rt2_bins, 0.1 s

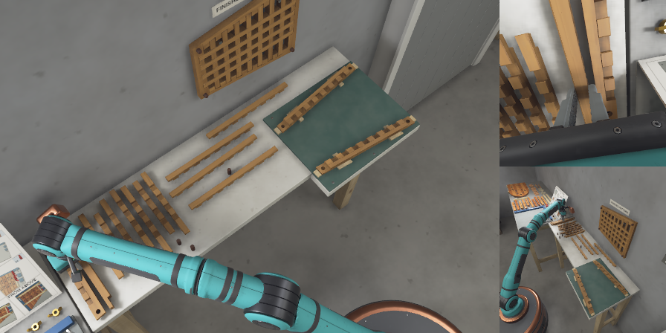R 904 486 38, 0 -1 -100, 10 100 -1, 19. Camera 268 433 1419, 33 -32 -89, -70 -71 -1

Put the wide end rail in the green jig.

0 128 126 136 127 127 126 255
